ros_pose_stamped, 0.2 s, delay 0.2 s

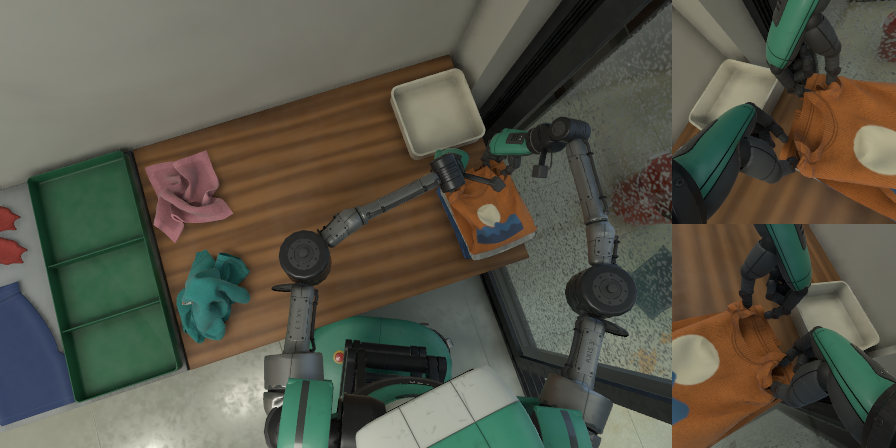R 637 -192 78, -27 -11 -96, 37 91 -21, 13, tips 15 27 124, 15 67 126, 6 43 74, -10 40 66, -21 39 60. L 594 -87 80, -26 -12 -96, -94 25 23, 13, tips 15 -27 124, 15 -66 125, 7 -44 75, -10 -40 66, -21 -39 59. Base. Camera 279 174 1164, 16 1 -99, 10 -100 0
right_pose: {position: {x: 0.6368, y: -0.1921, z: 0.0779}, orientation: {x: -0.201, y: -0.968, z: 0.084, w: 0.122}}
right_gripper: {position: 0.0129}
right_thumb: {thumb_x: 0.0146, thumb_y: 0.0270, thumb_z: 0.1242}
right_index: {index_x: 0.0150, index_y: 0.0666, index_z: 0.1255}
right_middle: {middle_x: 0.0059, middle_y: 0.0431, middle_z: 0.0737}
right_ring: {ring_x: -0.0099, ring_y: 0.0403, ring_z: 0.0662}
right_little: {little_x: -0.0215, little_y: 0.0393, little_z: 0.0598}
left_pose: {position: {x: 0.5941, y: -0.0875, z: 0.0797}, orientation: {x: 0.613, y: -0.776, z: -0.036, w: 0.141}}
left_gripper: {position: 0.0128}
left_thumb: {thumb_x: 0.0150, thumb_y: -0.0273, thumb_z: 0.1244}
left_index: {index_x: 0.0151, index_y: -0.0665, index_z: 0.1254}
left_middle: {middle_x: 0.0067, middle_y: -0.0438, middle_z: 0.0746}
left_ring: {ring_x: -0.0097, ring_y: -0.0399, ring_z: 0.0658}
left_little: {little_x: -0.0211, little_y: -0.0390, little_z: 0.0593}
base: {forward: 0.0000, left: 0.0000, turn_left: 0.000}

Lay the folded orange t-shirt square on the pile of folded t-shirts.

right_pose: {position: {x: 0.6655, y: -0.1775, z: 0.0784}, orientation: {x: -0.201, y: -0.978, z: 0.030, w: 0.046}}
right_gripper: {position: 0.0133}
right_thumb: {thumb_x: 0.0146, thumb_y: 0.0269, thumb_z: 0.1243}
right_index: {index_x: 0.0147, index_y: 0.0667, index_z: 0.1254}
right_middle: {middle_x: 0.0057, middle_y: 0.0433, middle_z: 0.0736}
right_ring: {ring_x: -0.0099, ring_y: 0.0402, ring_z: 0.0656}
right_little: {little_x: -0.0213, little_y: 0.0393, little_z: 0.0598}
left_pose: {position: {x: 0.6227, y: -0.0726, z: 0.0808}, orientation: {x: 0.617, y: -0.785, z: -0.010, w: 0.048}}
left_gripper: {position: 0.0132}
left_thumb: {thumb_x: 0.0150, thumb_y: -0.0272, thumb_z: 0.1244}
left_index: {index_x: 0.0154, index_y: -0.0669, index_z: 0.1254}
left_middle: {middle_x: 0.0066, middle_y: -0.0439, middle_z: 0.0747}
left_ring: {ring_x: -0.0098, ring_y: -0.0399, ring_z: 0.0658}
left_little: {little_x: -0.0206, little_y: -0.0389, little_z: 0.0593}
base: {forward: -0.0003, left: 0.0001, turn_left: 0.000}
